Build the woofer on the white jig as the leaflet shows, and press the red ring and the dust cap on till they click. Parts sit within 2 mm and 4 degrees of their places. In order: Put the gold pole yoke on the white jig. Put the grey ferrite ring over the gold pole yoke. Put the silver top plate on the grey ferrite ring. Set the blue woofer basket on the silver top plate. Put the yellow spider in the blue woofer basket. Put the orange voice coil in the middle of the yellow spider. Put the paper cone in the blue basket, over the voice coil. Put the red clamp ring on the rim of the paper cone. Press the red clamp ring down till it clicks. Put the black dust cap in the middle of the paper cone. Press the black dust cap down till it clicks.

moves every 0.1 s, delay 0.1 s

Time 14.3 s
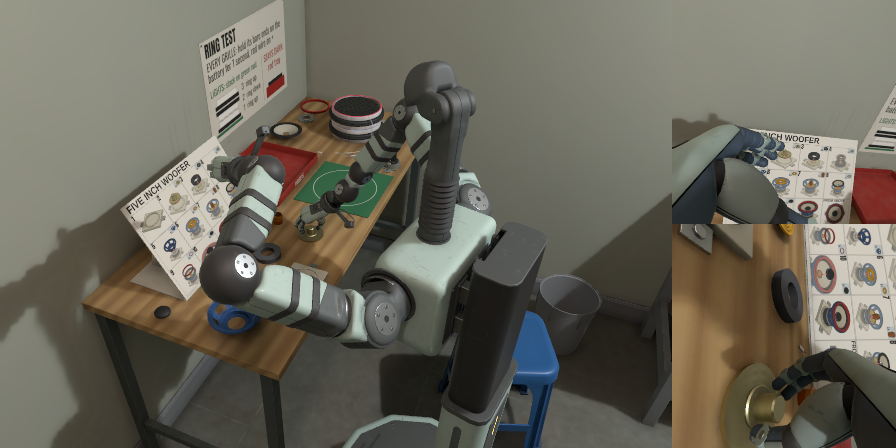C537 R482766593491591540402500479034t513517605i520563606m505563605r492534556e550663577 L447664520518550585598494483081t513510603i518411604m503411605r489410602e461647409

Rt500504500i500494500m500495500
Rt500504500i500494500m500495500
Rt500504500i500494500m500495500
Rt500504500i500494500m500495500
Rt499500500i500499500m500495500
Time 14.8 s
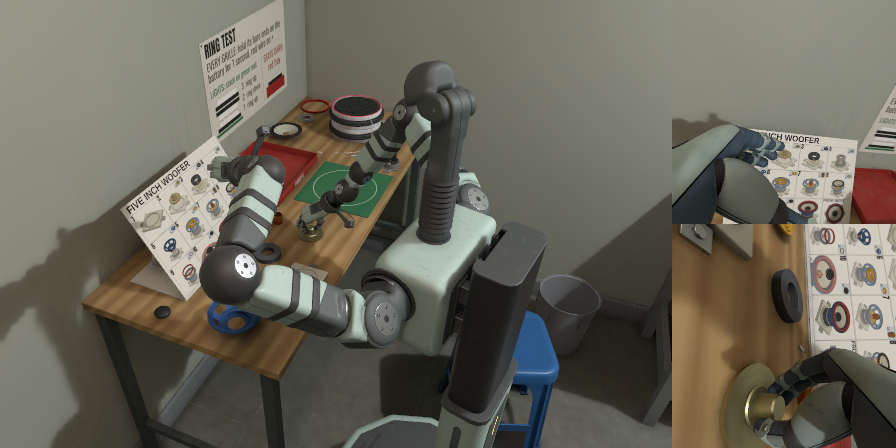C537 R482766592491591540402500479021t513521605i520555606m505555605r492534556e550663577 L447664520518550585598494483081t513510603i518411604m503411605r489410602e461647409

Ri500500499m500495500
Rt500506499i500495499m500498499
Rt501515496i499490497m500496497r500500498
Rt502519495i499489497m500494497
Rt502517495r500500497
Rt502517495i498490497
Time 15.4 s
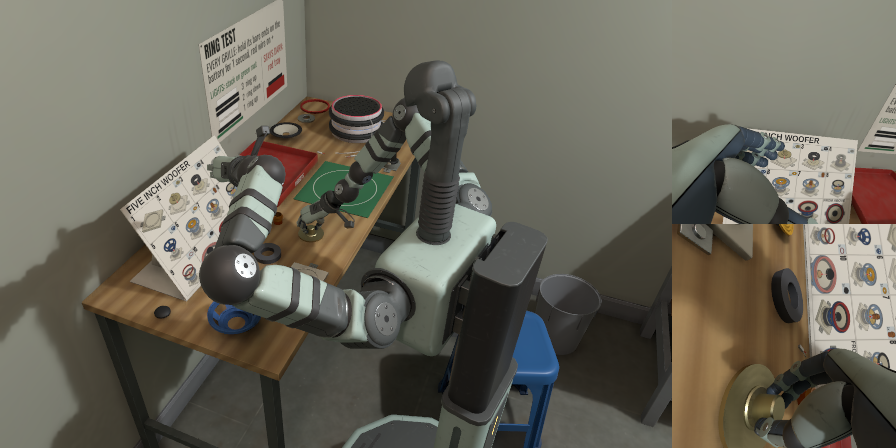C537 R482766593491591540402500479018t512522605i521553606m505552605r492534554e550663577 L447664520518550585598494483081t513510603i518411604m503411605r489410602e461647409

Rt502518495r500500498
Rm500494497r500500498
Rr500500498
Rt503519494i498489497m499493497r500500498
R501494499r500500498
R500484498t503520493i498489496r500500498
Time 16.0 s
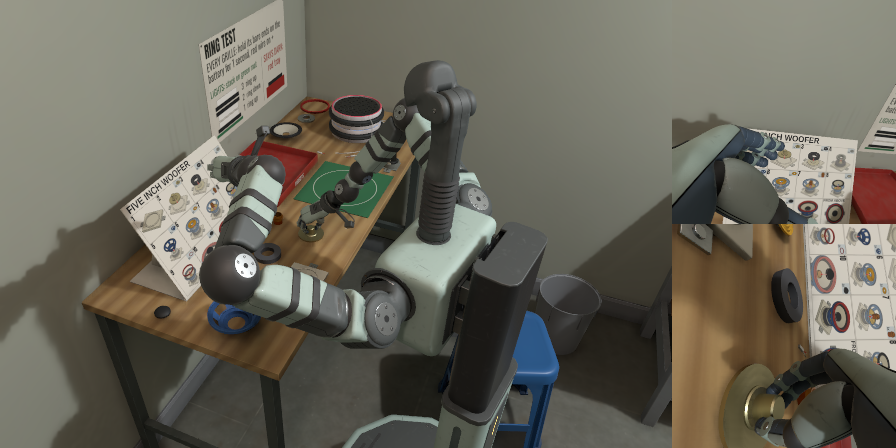C537 R482766593491591540402500479017t512523605i521553606m505552605r492534550e550663577 L447664520518550585598494483081t513510603i518411604m503411605r489410602e461647409

R499477490501497500500t502521493i497487496m500493497r500501498
R499475475501493500500t502522492i497486495m500492496
R498481462500490500500
R496490455500488500500r500501499e496492493
R496496453500487500500
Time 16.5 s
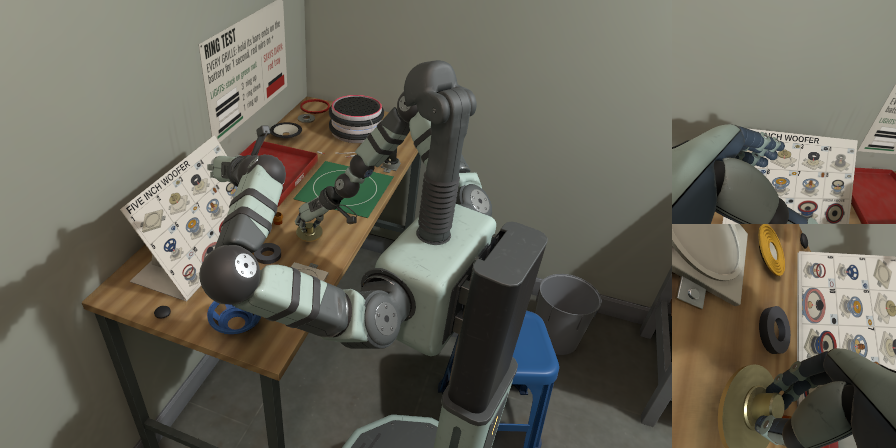C537 R481757581487591539405500468016t513523604i521553606m505551605r492535548e551655574 L447664520518550585598494483081t513510603i518411604m503411605r489410602e461647409

R497498452500487500500
R497497452500487500500
R497497452500486500500
R497497453500486500500
R498498455500487500500
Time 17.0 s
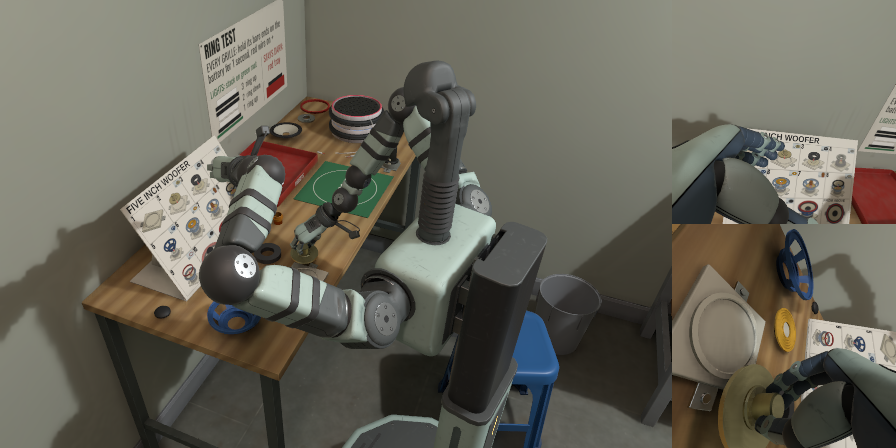C537 R479756555478591535417501445016t513524604i521553606m505551605r492535547e545652569 L447664520518550585598494483081t513510603i518411604m503411605r489410602e461647409

R498498462499490500500
R498498470499492500500
R499497481500494501500
R501498492
hold
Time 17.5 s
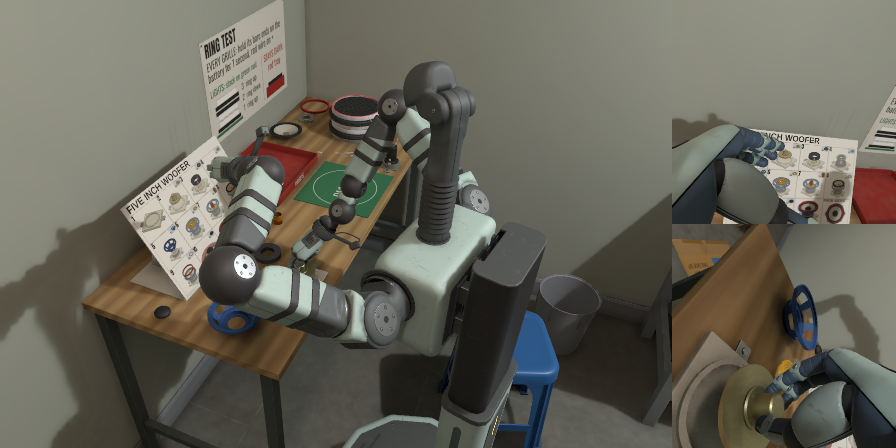C537 R477756539472591531426500432016t513524604i521553606m505552605r492535547e539651563 L446664520518550585598494483081t513510603i518411604m503411605r489410602e461647409

Ri496485495m500492497r500501500
R501498500
hold
R501499500499500500500
R503504501497500499500
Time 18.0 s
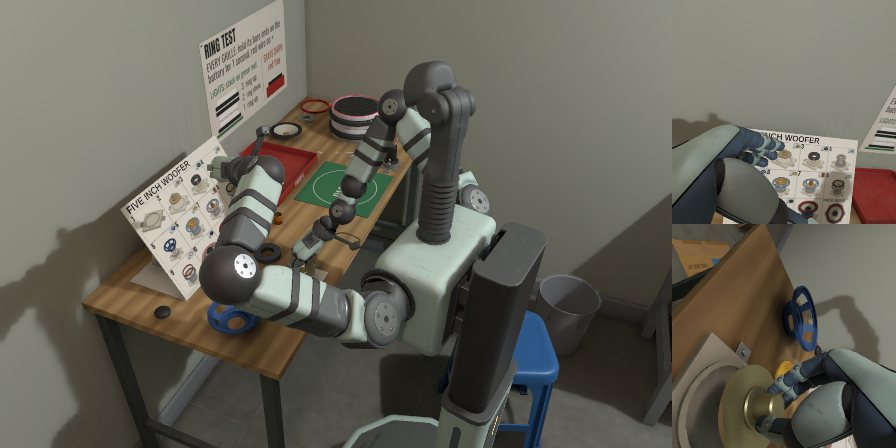C537 R477756539472591530426500432017t513524604i520554606m505552605r492536547e539651563 L447664520518550585598494483081t513510603i518411604m503411605r489410602e461647409

R504510503495500498500
R504512503495500498500
R503511502497500499500
R503508500
R502505499
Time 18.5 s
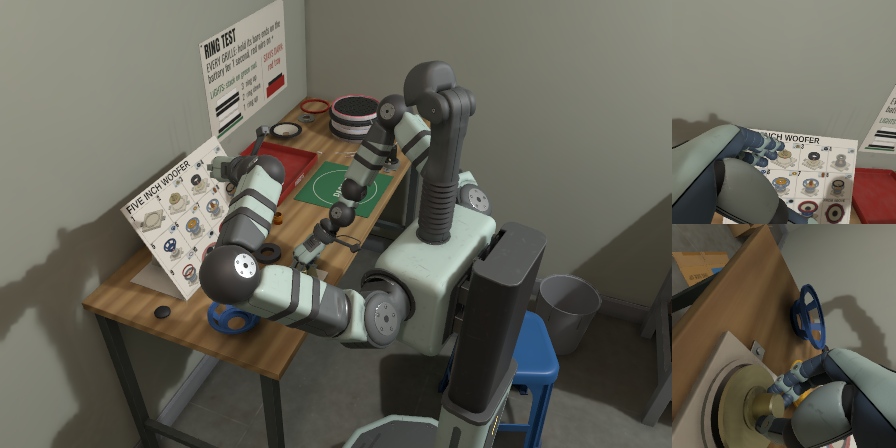C537 R479762540475594524426497432017t513524604i519554606m505552605r492536547e538656567 L447664520518550585598494483081t513510603i518411604m503411605r489410602e461647409

R501502500
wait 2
R501498499
hold
Lr500501500
Li501500500m501500500r500517501
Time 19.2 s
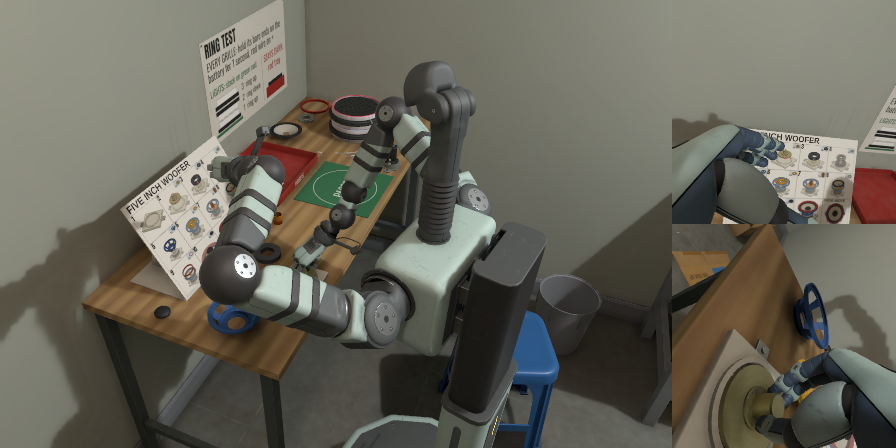C537 R479763540475594524426497432017t513524604i519554606m505552605r492536547e538658568 L447664520518550585598494483081t513510603i518411604m503411605r489410602e461647409

Li502500500r501544490
Lm502500500r502552464
Lr502535457
Rt501521493i498484494
hold
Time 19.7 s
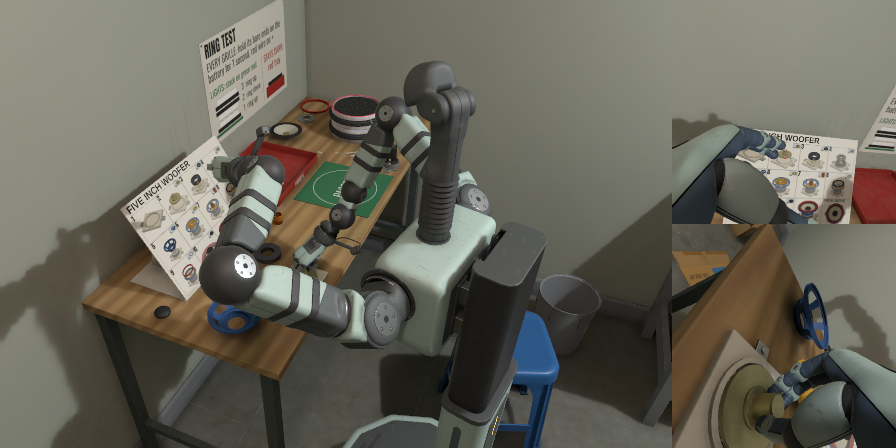C537 R479763540475594524426497432017t513524604i519554606m505552605r492536547e538658568 L447664520518550585598494483081t513510603i520411604m505411605r491465571e461647409

Lr500501495
R501499499t501516495i498488496m500494498 Lr500500496
Rt501506499i499496499m500498499
R501499500t501500500i500501500m500501500
hold
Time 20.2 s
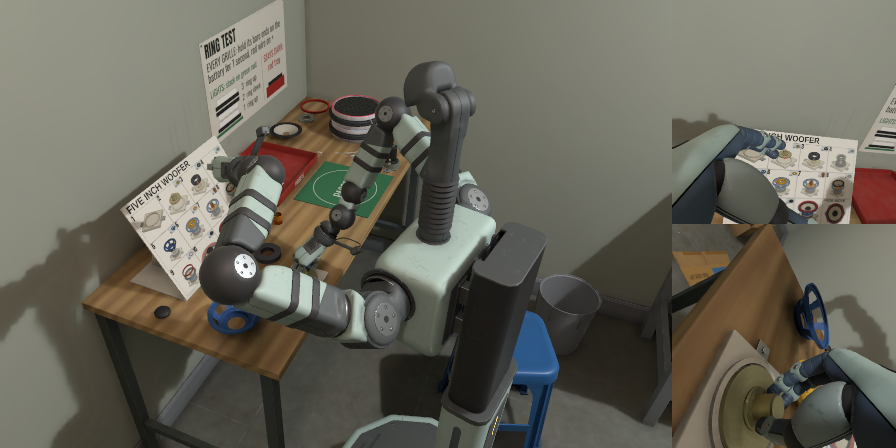C537 R479764540475594524426497432017t512523605i520553606m505552605r492536547e538658568 L447664520518550585598494483081t513511603i520411604m506411605r492467556e461647409

Rt500500499i500501500m500501500
Ri500501500m500501500
Rt500498500i499503500m500503500
Rt500494500i499507499m500507500r500499502
Rt500491500i500509499m500509500r500499504
Rt500494500m500508500r500499504
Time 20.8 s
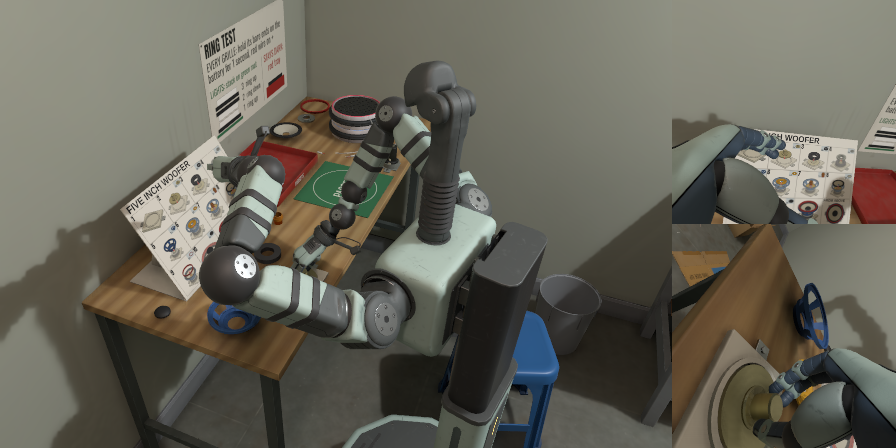C537 R479763540475594524426497432026t513519604i519558606m505557605r492536547e538658568 L447664520518550585598494483081t513511603i520411604m506411605r492467556e461647409

Rr500499505
Ri500501500r500499504
R501498499r500499503 L501500500
R501488499t500501500r500499502 L502505503498503502500
R502477502500501500500 L502510506496507503500
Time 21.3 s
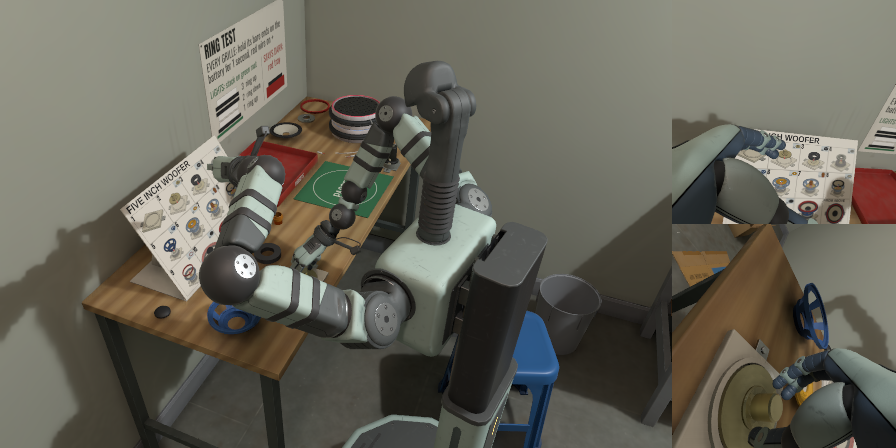C537 R479763540475594524426497432039t513513604i520565606m505565606r492534554e538658568 L447664520518550585598494483081t513511603i520411604m506411605r492467556e461647409

R504470514499504501500r500500501 L502516509494510505500
R507469526498507503500 L502520511492512506500
R510474539498510505500e540492515 L502522514491513507500
R513481546498511505500 L502523515491514507500
R514484548497512505500 L502523514492514507500
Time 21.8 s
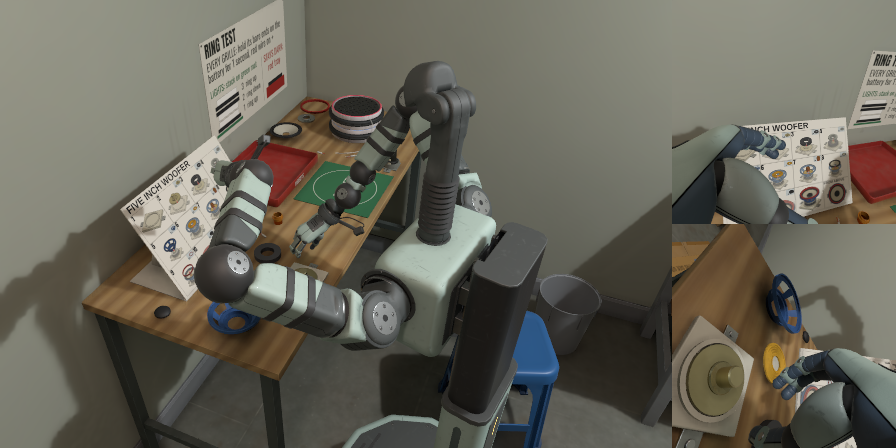C537 R481749550473593525420493440038t513514604i520565606m505565606r492534556e552649570 L447674525527562574594500465081t513511603i520411604m506411605r492467556e458649413

R512484547498512505500 L503523513492513507500
R512484547498512505500 L502523513492513507500
R512484547498512505500 L502523513491514507500
R512485546498512505500 L502523513492514508500
R511485543498512505500 L503524514493514509500
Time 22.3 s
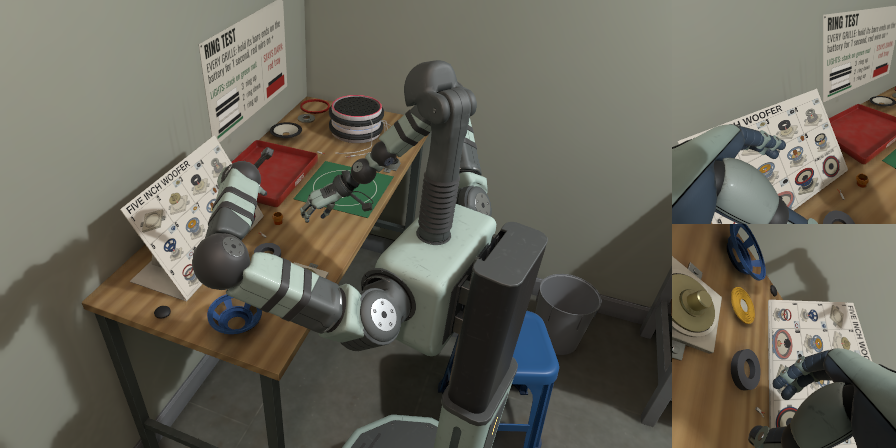C537 R487740577470592526410482460038t513514604i520565606m505565606r492534556e573650576 L448687533535577554581504441081t513511603i520411604m506411605r492467556e455651423

R509488534498509504500 L503524514493513509500
R507491524499506502500 L503524513493513508500
R504494512500504501500 L502525513493514509500
L502524512494514509500e498507525
R500499499 L503524512495513509500e499508524
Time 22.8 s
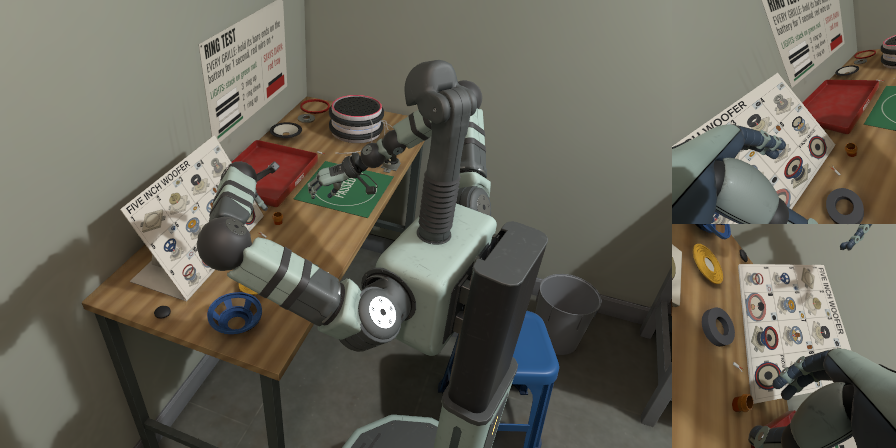C537 R492735593469591528406476475038t513514604i520565606m505565606r492534556e582651577 L449701540532589533562507422081t513511603i520411604m506411605r492467556e454652435

L503524513495513510500e501507525
L503525513495514511500
L503525513496514511500
L503524512497513510500
L504524512497513510500
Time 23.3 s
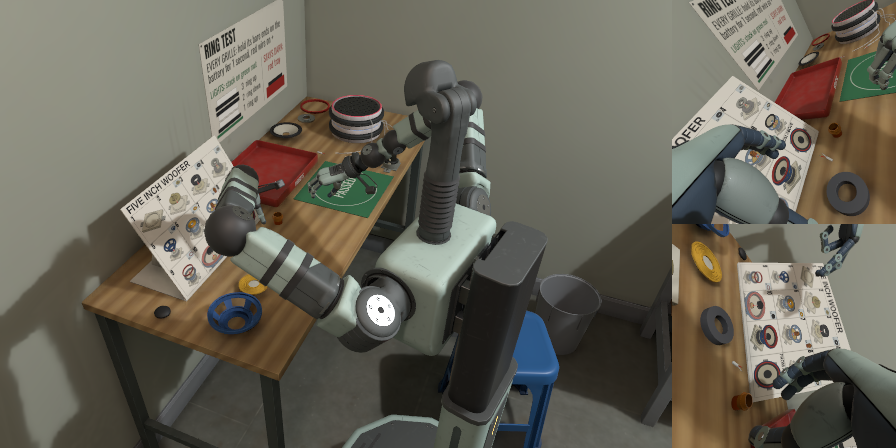C537 R491735594469591528406476475038t513514604i520565606m505565606r492534556e582651577 L450716548521596517538508408081t513511603i520411604m506411605r492467556e454656448

L504524512497514511500
L503525512498514511500
L503525512499513511500
L504525512499513511500
L504524511499514512500
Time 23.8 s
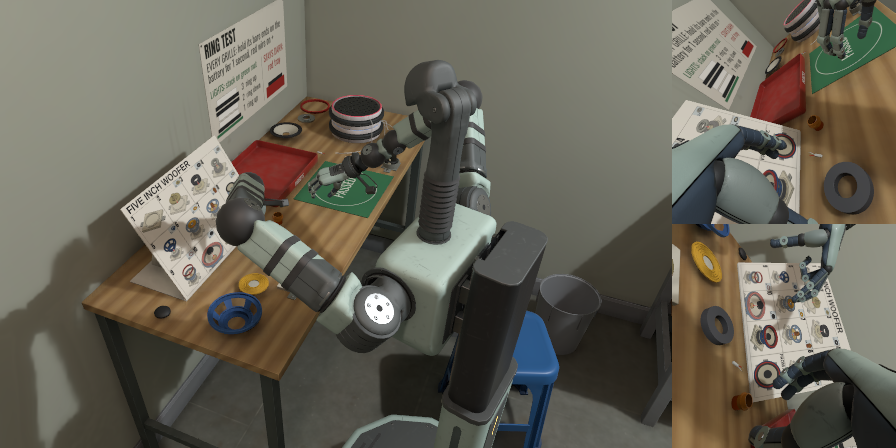C537 R491735594469591528406476475038t513514604i520565606m505565606r492534556e582651577 L451730555504600508511508401081t513511603i520411604m506411605r492467556e457660460

L503524511500514512500
L503524511501513511500
L503524511501513511500
L504524510500514511500
L504524511500514511500
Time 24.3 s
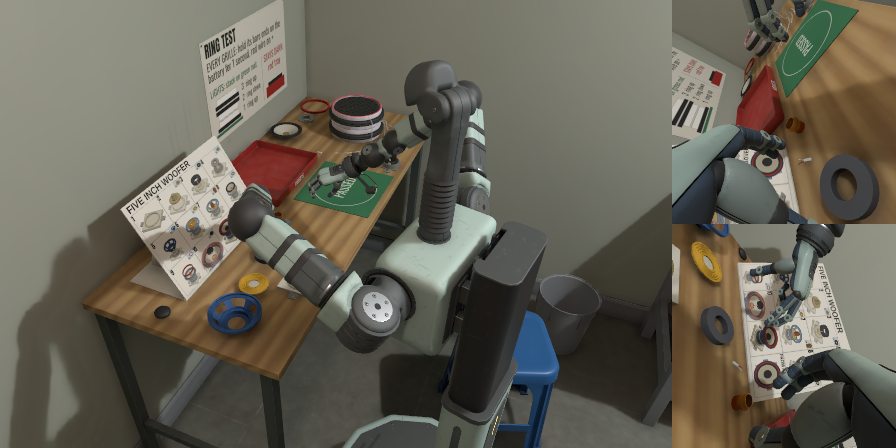C537 R491735594469591528406476475038t513514604i520565606m505565606r492534556e582651577 L451743562484598509484506401081t513511603i520411604m506411605r492467556e460667470

L504523511501513511500
L503521509501512510500
L502517507501510508500
L502513505500507506500e503515508
L501506502500504504500e501510504
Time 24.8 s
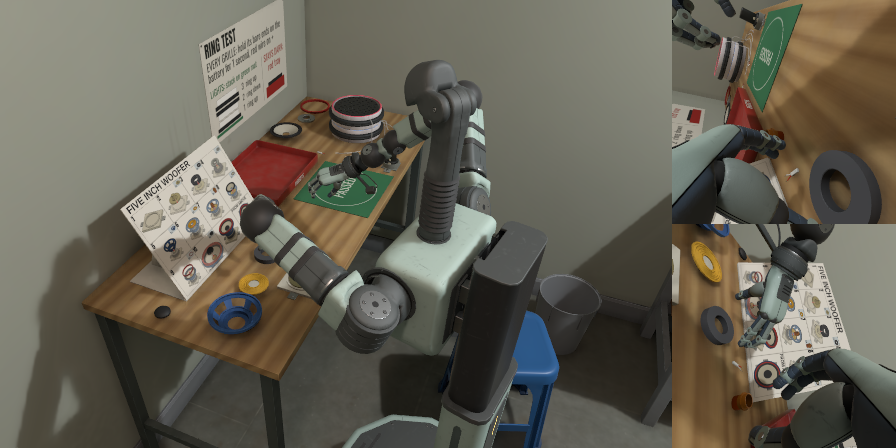C537 R491735594469591528406476475038t513514604i520565606m505565606r492534556e582651577 L452755568469594515460501408081t513511603i520411604m506411605r492467556e464675479

L501501499e501504502
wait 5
L500499498
hold
hold
hold
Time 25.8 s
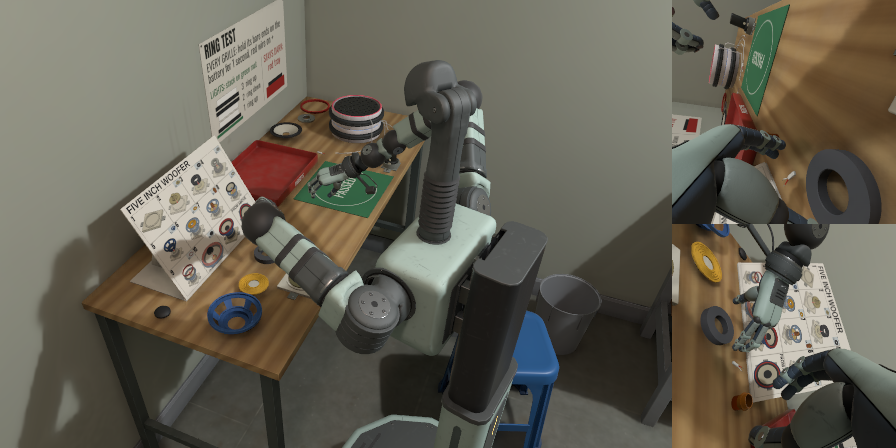C537 R491735594469591528406476475038t513514604i520565606m505565606r492534556e582651577 L452757569466593516457500410081t513511603i520411604m506411605r492467556e464676479

L497504495
L494511491
L495517493
L498520496
L501517499
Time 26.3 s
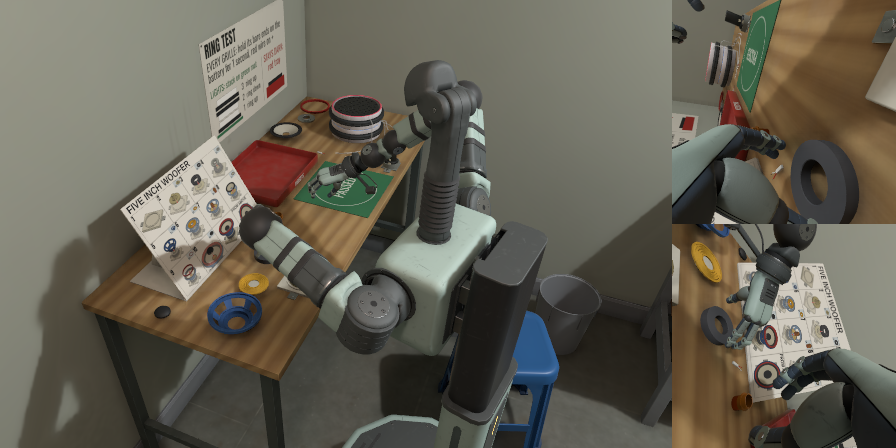C537 R491735594469591528406476475038t513514604i520565606m505565606r492534556e582651577 L450763567466593516457500410081t513511603i520411604m506411605r492467556e463679479

L501512499501499500500
L501507498
R501499498
hold
hold
Lt500498501i500504501m500502500
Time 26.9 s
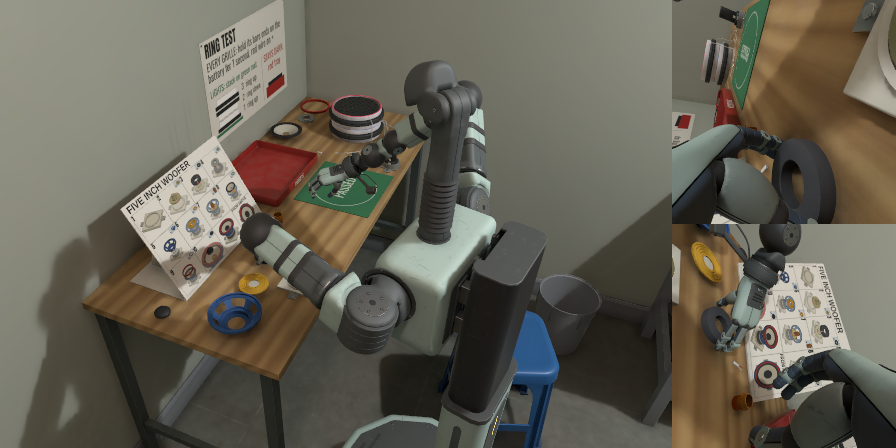C537 R492735594469591528406476475038t513514604i520565606m505565606r492534556e582651577 L451768567466593516458500409081t513511603i520411604m506411605r492467556e463683480

Lt500495501i500508501m500505500
Lt500496501m500505500
Lt500496501i500500501m500505500
Lt500498500m500505500
Lm500505500
Lt500494501i500504500m500502500
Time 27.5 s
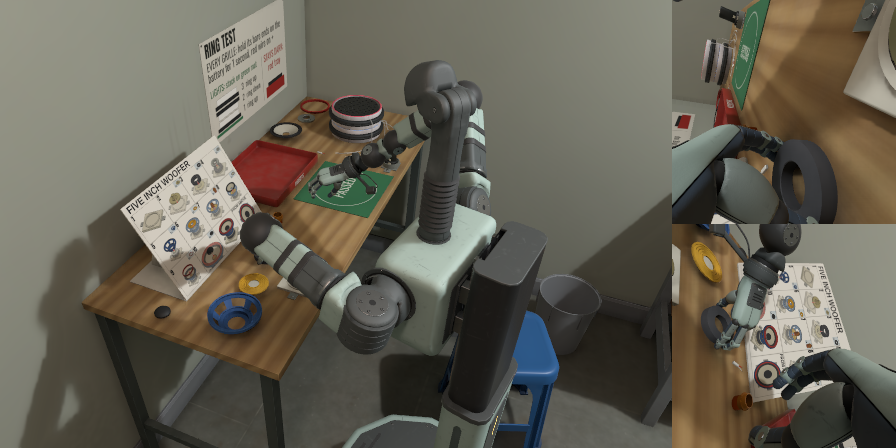C537 R492735594469591528406476475038t513514604i520565606m505565606r492534556e582651577 L451768567466593516458500409078t513506604i520414605m505417605r492467556e463683480

Lt500485502i500508501m500506500r500500498
Lt500476502i500511501m500510500
Lt500476502m500511500r500500497
Lt500476501i499511501m500513500
Lr500500498
Lr500500498
Lr500500498
hold
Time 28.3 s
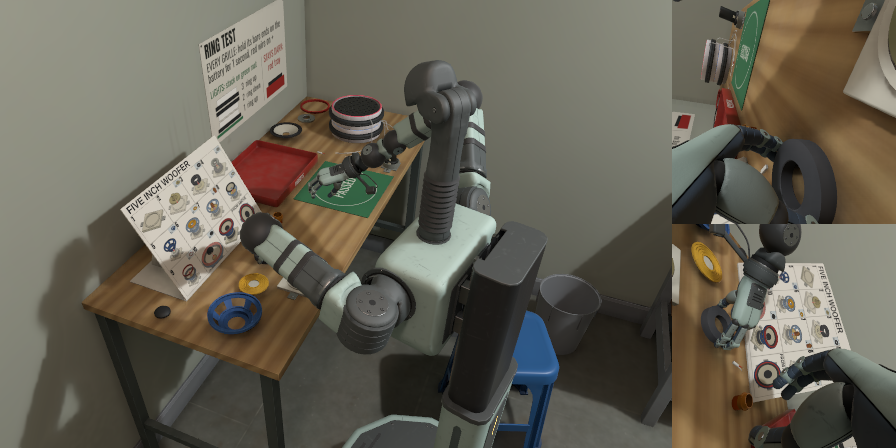C537 R492735594469591528406476475038t513514604i520565606m505565606r492534556e582651577 L451768567466593516458500409073t513503605i520417605m506417605r492466551e463683480

L500497499i499512502r500500498
L500489499
L502478498
L508470491r500499498
L515468484
L523476475500501500500
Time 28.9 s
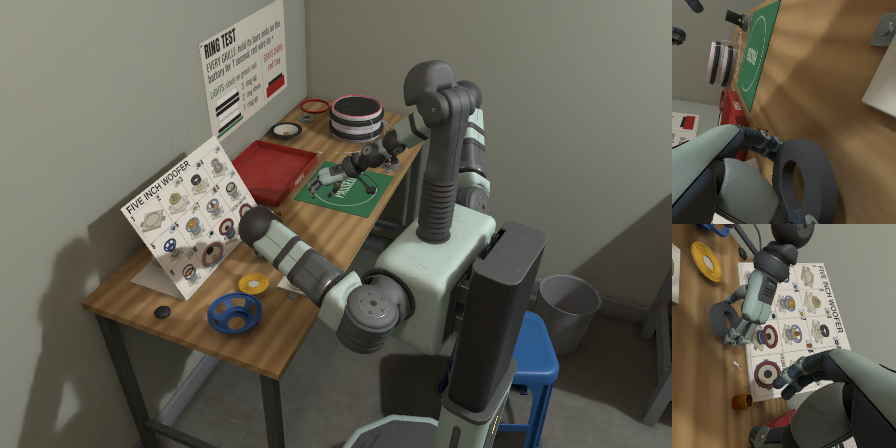C537 R491735594469591528406476475038t513514604i520565606m505565606r492534556e582651577 L452761566466593516458500409073t513503605i520417605m506417605r492466549e463677478

L529488469e494479483
L532496466r500499499e494484484
L532498466
L532498468
L529498471
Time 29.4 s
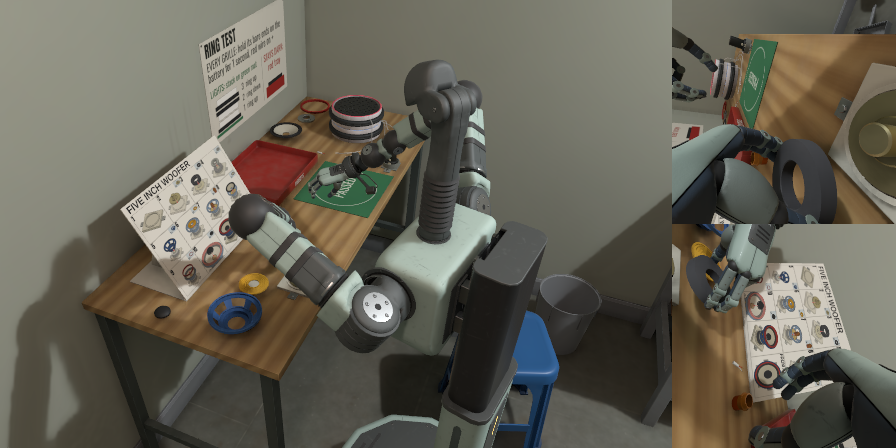C537 R491735594469591528406476475038t513514604i520565606m505565606r492534556e582651577 L467755550466593516457500410073t513503605i520417606m506417605r492465547e461663469

L524498476
L517498481
L508498489
L502499496
hold
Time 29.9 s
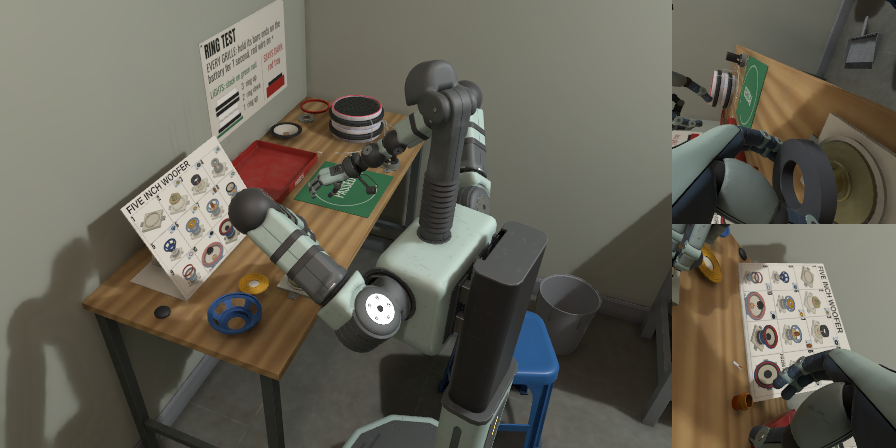C537 R492735594469591528406476475038t513514604i520565606m505565606r492534556e582651577 L478754540466593516457500410073t513503605i520417606m506417605r492465547e461659466

hold
L501508498
L502517497
L501519498501500500500
L501515499
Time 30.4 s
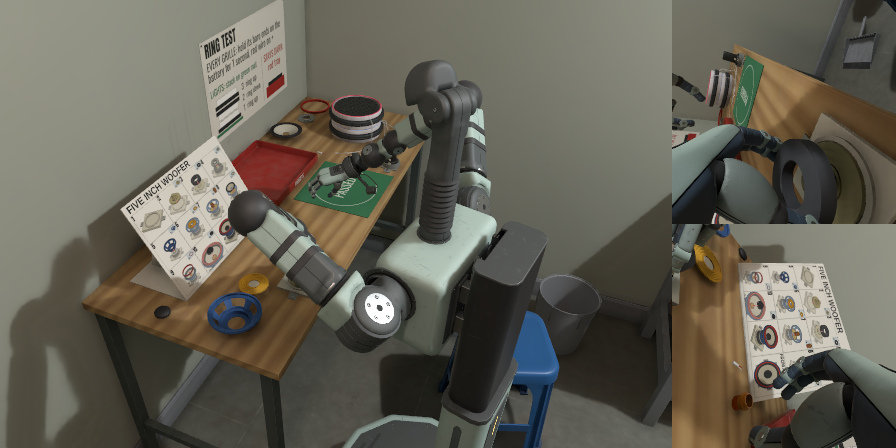C537 R492735594469591528406476475038t513514604i520565606m505565606r492534556e582651577 L478758539466593516457500410073t513503605i520417606m506417605r492465547e461661467

L500510498
L500506498
L501502499
hold
hold
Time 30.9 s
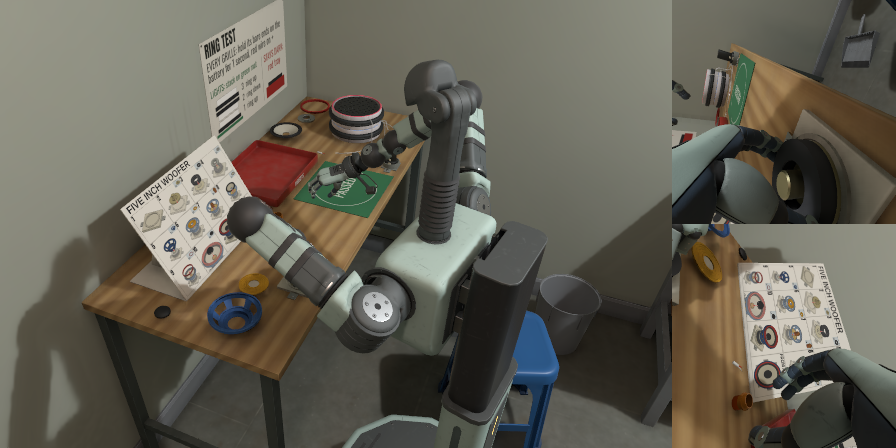C537 R492735594469591528406476475038t513514604i520565606m505565606r492534556e582651577 L478764539466593517457501410073t513503605i520417606m506417605r492465547e460666469

hold
Rt500497500i500503500m501503500 L500499498t500489501i500506501m500507500
Rt500493500i500506500m501507500 Lt500501500i500501500m500501500
Rt500490500i500509500m500510500 Li500499500m500499500
Rt500489500i500511500m500511500 Lm500499500
Rt500489500i500511500m500511500 Lt500499500i500499500m500499500
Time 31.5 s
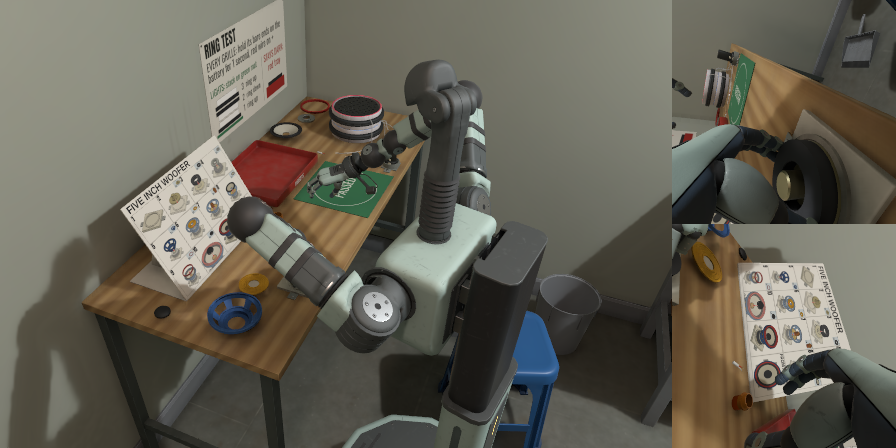C537 R492735594469591528406476475054t513506605i520573606m505573606r492534556e582651577 L478764539466593517457501410077t513506604i520416605m506416605r492465547e460666469

Rt500489500i500511500m500511500 Lt500500501i500499500m500499500
Rt500489499i500510499m500511500 Lt500504499i500496499m500494500
Rt500492498i500507498 Lt500505499m500495500r500501504
Rt500496499i500503499
Lr500501505
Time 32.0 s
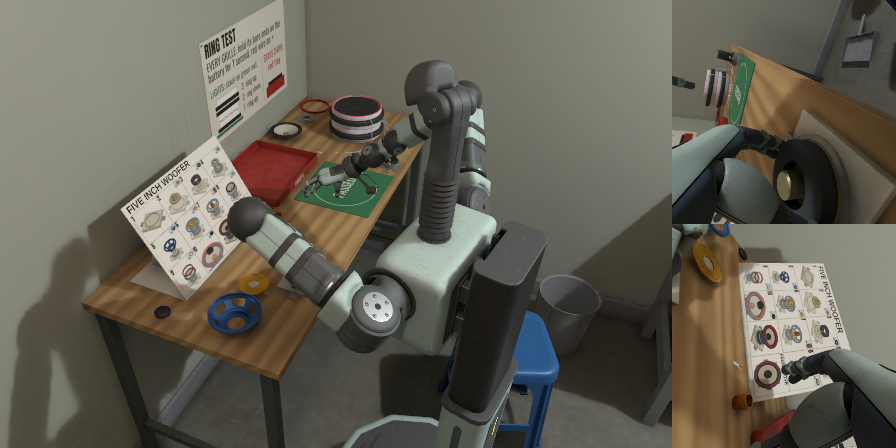C537 R492735594469591528406476475081t513491604i520587605m505589606r492534556e582651577 L478764539466593517457501410081t513510603i520412604m506411605r492465549e460666469

Lr500501505
hold
R502500502500502500500 L500494499r500500503
R505502507498506500500 L500483499e501490494
R509505514497510500500 L498471496e501481486
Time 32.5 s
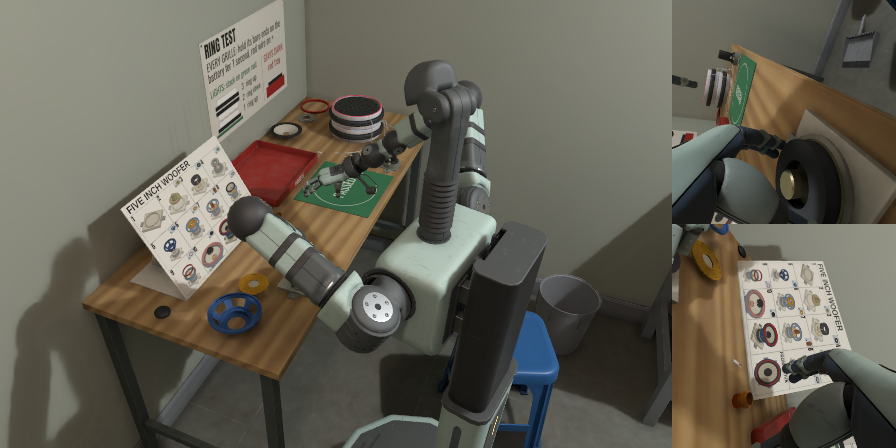C537 R492736595470591529406476477081t513490603i520589604m505589606r492534556e582651577 L478762539466593517457501410081t513511603i520412604m506411605r492466555e460665469

R512507519496514500500 L495461492501499500500e501474478
R514507522495516500500 L489457486502498499500
R515508524495517500500e506508505 L483459478503497498500
R515509525495517500500e505509505 L480461474504497498500
R515509525495517499500e502507504 L479462474504497498500
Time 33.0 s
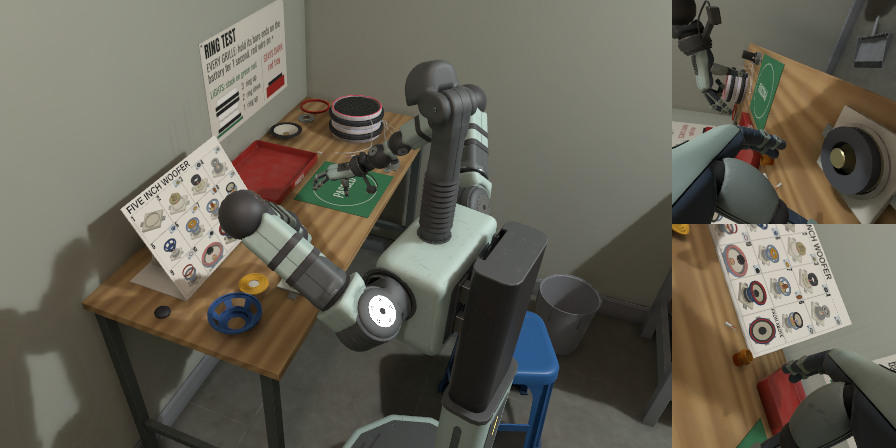C537 R499740607477593528403475506081t513490603i520589604m505589606r492534556e585654578 L473742532467593519460505408081t513511603i520412604m506410605r492466555e459652454

R515509525495517499500 L479462474504496498500
R515509524495517500500 L479461473504496498500
R515509524495517500500 L479461473504497498500
R515508524495517500500 L479461474504497498500
R512507521496515500500 L479461474504496498500
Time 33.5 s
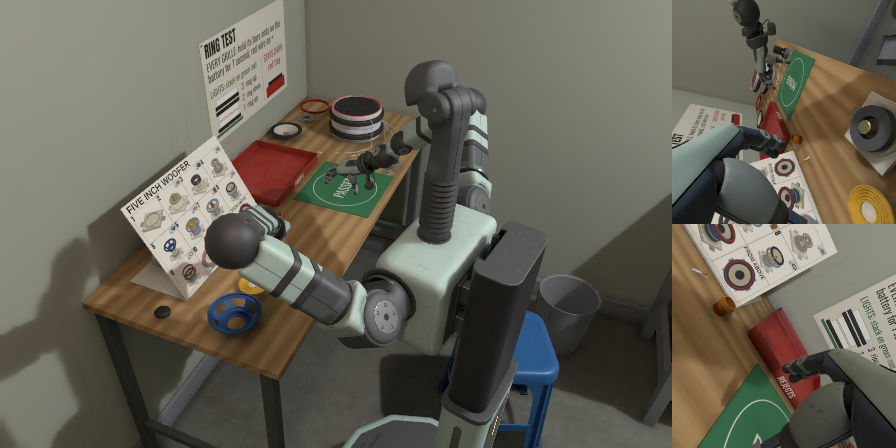C537 R507746621486596524411478539081t513490603i520589604m505589606r492534556e586658580 L462721518469592525466514407081t513511603i520412604m506410605r492466555e460644426

R509505516497511499500 L479462474504496498500
R506502509498507499500 L479462474503496498500
R503500503 L480463475503497498500e508509463
L483468478503497498500e502515470
L487475483503497499500e499516478
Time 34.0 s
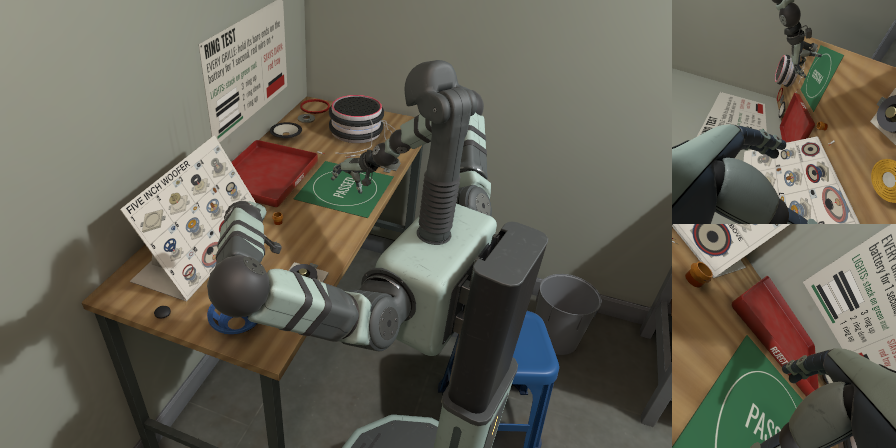C537 R511748627490597521417480553081t513490603i520589604m505589606r492534556e585659581 L451700505471591530473522406081t513511603i520412604m506410605r492466555e465646401

L492484489e498511488
L496493495
hold
R501500499 L501500500500500500500
hold
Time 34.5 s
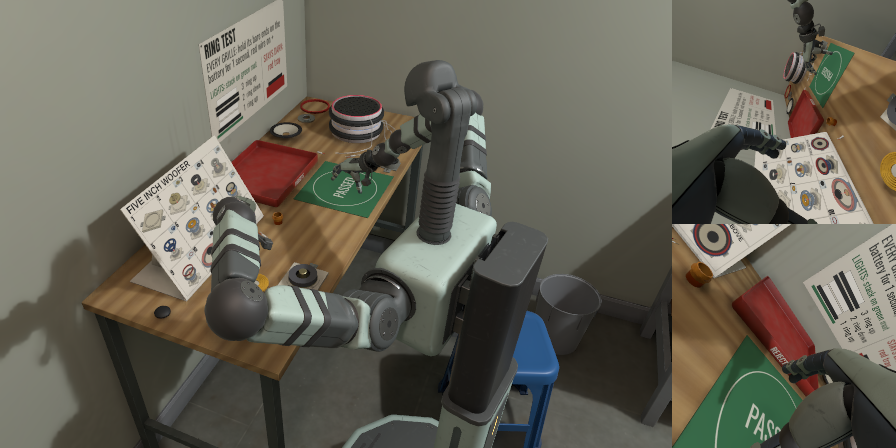C537 R511748627490597521417480553081t513490603i520589604m505589606r492534556e585659581 L448695501471591531475524406081t513511603i520412604m506410605r492466555e465651395

L501500499
hold
L501500499
hold
L501500499
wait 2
B501500500
B505497501
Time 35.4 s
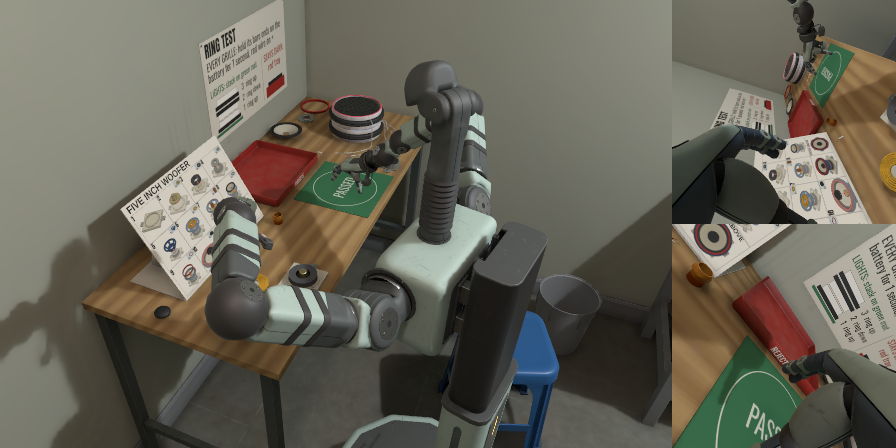C537 R511748627490597521417480553081t513490603i520589604m505589606r492534556e585659581 L448695501471591531475524406081t513511603i520412604m506410605r492466555e465651395

B514493502
B524488504
B533484506
B540480507
L500500502 B546477508
